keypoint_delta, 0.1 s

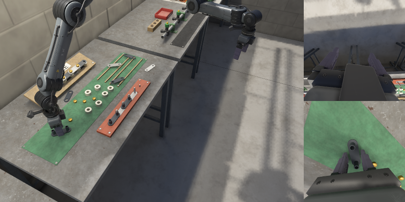R -428 852 644, 0 100 0, -39 0 92, 40. L 522 685 1080, 0 100 0, -65 0 -76, 94. Base. Camera 1726, 1 71 71, 100 -2 0

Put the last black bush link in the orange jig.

R500508500499500500499500500 L500500500 B500500500
